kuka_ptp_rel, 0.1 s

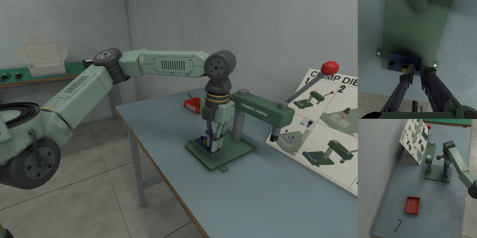R joints -26 110 83 101 69 93 -72, 654 -229 68, 0 0 -100, -10 -99 0, 14. Torso joints 537. Base. Camera 211 -467 416, 67 58 -47, 65 -76 -1

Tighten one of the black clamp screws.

PTP_REL {A1 -0.01, A2 -0.09, A3 -0.01, A4 0.10, A5 0.08, A6 0.03, A7 -12.07}
